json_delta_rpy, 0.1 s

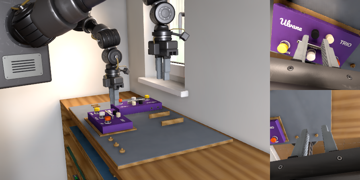R 450 -375 263, 0 0 -100, -13 -99 0, 28. L 467 -37 106, 0 0 -100, -12 -99 0, 28. Base. Camera -218 -1070 420, 60 77 -21, 78 -62 -4

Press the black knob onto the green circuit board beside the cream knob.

{"left": {"position": {"x": -2.5, "y": 6.1, "z": 23.2}, "grip": 0.62}}
